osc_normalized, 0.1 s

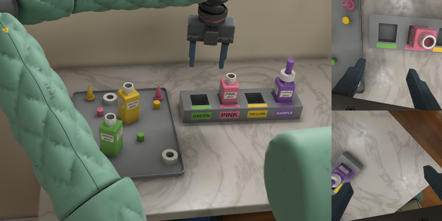R 760 -236 281, 0 0 -100, -34 -94 0, 110. L 702 177 197, 0 0 -100, 4 -100 0, 64. Camera -261 214 829, 77 5 -64, 10 -99 4

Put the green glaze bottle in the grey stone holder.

[-0.002, 0.004, 0.002, 0.000, 0.000, 0.000, -1.00, -0.098, 0.142, -0.006, 0.005, 0.000, -0.047, -0.17]
